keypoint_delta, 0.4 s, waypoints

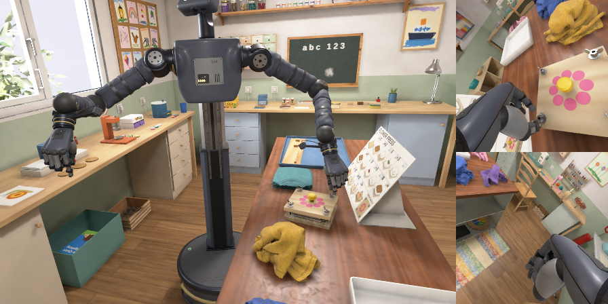R -502 334 805, -1 100 0, 6 0 -100, 0, tips 21 44 80, 17 48 125, 6 43 74, -10 40 66, -22 39 60. L 389 538 1012, 11 99 0, -3 0 100, 9, tips 15 -30 124, 15 -63 125, 6 -44 74, -10 -40 66, -21 -39 60. Base. Camera 629, -2 34 94, 100 5 0

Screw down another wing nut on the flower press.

R500501500t500500500i500500500m500500500r500499501l500500500 L520492506448501476485501504t500496499i500501500m500500500r500500499l500500500 B500500500
